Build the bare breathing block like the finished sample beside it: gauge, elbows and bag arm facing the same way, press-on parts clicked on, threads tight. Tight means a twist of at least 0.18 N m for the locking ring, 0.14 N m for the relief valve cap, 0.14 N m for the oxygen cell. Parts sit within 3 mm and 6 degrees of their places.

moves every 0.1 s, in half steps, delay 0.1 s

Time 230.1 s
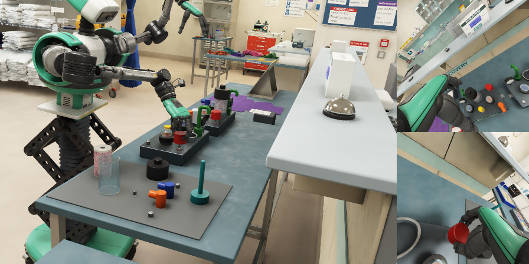C519 R494614576501600500562500422040t515518624i524573626m506573625r490542556l478541551e419550535 L496528688501600500402501521096t515512623i521394624m504394625r487393622l472396602e449537753

R503500506499608501500t501505499i499497499m500497499
R503500506499600501500t500499500i500501500m500501500e566492567
R502500504497564500500i501501500m500501500
R502498504499526499500t501498500i501502500m500502500
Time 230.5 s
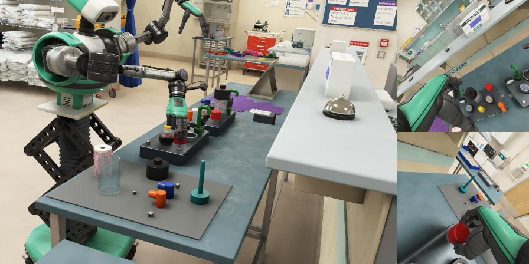C519 R494614577500600500502500400043t513517624i524575626m506575625r490542556l478541551e432550546 L497528688501600500402501521096t515512623i521394624m504394625r487393622l472396602e449537753

Rt501498500i500502500m500501500
Rt501495500i500506500m500504500r500499502l500499501
Rt500494500i499508500m500508500r500497503l501498503
Ri499506500m500508500r500498506l501498505
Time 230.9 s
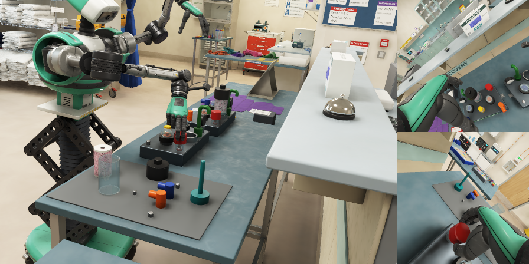C519 R494614577500600500500500400053t515513624i524581626m506580625r490541557l478540552e432550547 L496528688501600500402501521096t515512623i521394624m504394625r487393622l472396602e449537753

Rt500497500m500504500l501499503
R499500499500480500500l500500502
R499500499500442500500m500499500r500500502l500501503
R499500499500408500500i500499500r500500502e447482448
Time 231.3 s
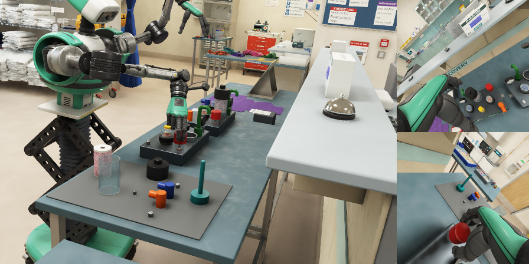C519 R494614577500600500518500402059t515510624i523584626m506584625r490540562l478539556e430549544 L497528688501600500402501521096t515512623i521394624m504394625r487393622l472396602e449537753

R499498499500396500500r500500502
R497498500500394500500r500500502l500500502
R497498500500394500500r500500502e417498442
R499500499500394500500r500500502
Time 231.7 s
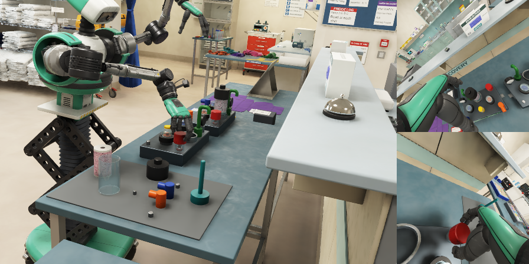C519 R494614577499600499580500441059t515510624i523583626m506584625r490540565l478540559e415548532 L496528688501600500402501521096t515512623i521394624m504394625r487393622l472396602e449537753

R500498500501394499500l501499501
R499500499501396499500
R499498499503402500500e451504479
R500500497503410500500
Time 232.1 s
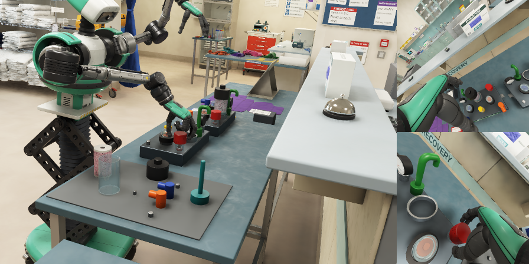C519 R493614577499600499599501510059t515510624i523583626m506584625r490540566l479539560e402549525 L496528688501600500402501521096t515512623i521394624m504394625r487393622l472396602e449537753

R504498498501414499500
R504498498501418499500
R501498499503416500500
R501498499501410501500
